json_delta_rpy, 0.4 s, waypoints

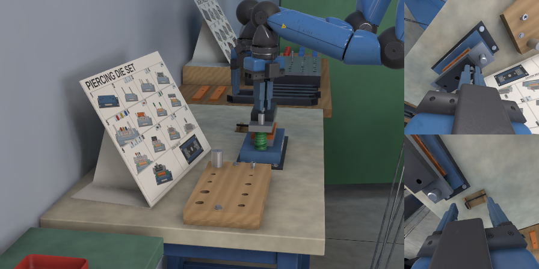R 519 -160 133, 0 -1 -100, 88 -47 0, 70. L 490 44 143, 2 -2 -100, 85 53 1, 11. Base. Camera 579 1573 513, 4 -96 -28, -100 -4 -1

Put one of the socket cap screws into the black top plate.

{"right": {"position": {"x": 0.7, "y": 0.0, "z": -0.5}, "rotation": {"roll": 0.0, "pitch": 0.1, "yaw": 0.0}}, "left": {"position": {"x": 0.5, "y": 0.1, "z": -2.2}, "rotation": {"roll": 0.0, "pitch": 0.0, "yaw": -29.0}, "grip": 0.00}, "base": {"forward": -0.1, "left": 0.0, "turn_left": 0.0}}
